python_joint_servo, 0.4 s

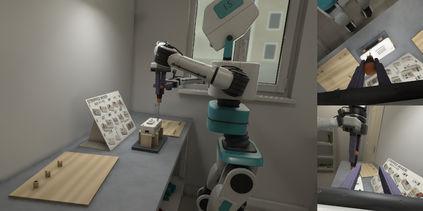R joints 29 83 -38 105 -7 54 -97, 453 -226 329, 30 95 -6, 95 -30 1, 55. L joints 107 -3 -83 73 -75 101 -130, 416 -79 310, -1 1 -100, 49 87 1, 29. Torso joints 374. Base. Camera 167 1175 486, 19 -96 -20, -98 -21 6
right.servo_j([0.504, 1.455, -0.660, 1.825, -0.120, 0.934, -1.685])
right.gripper.move(0.055)
left.servo_j([1.860, -0.059, -1.442, 1.281, -1.313, 1.770, -2.266])
left.gripper.move(0.029)
torso.move(0.374)
base.move(0.000, 0.000, 0.000)

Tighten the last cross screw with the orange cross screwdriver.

right.servo_j([0.505, 1.456, -0.659, 1.826, -0.120, 0.934, -1.683])
left.servo_j([1.919, -0.050, -1.522, 1.264, -1.227, 1.707, -1.390])
left.gripper.move(0.000)
torso.move(0.373)
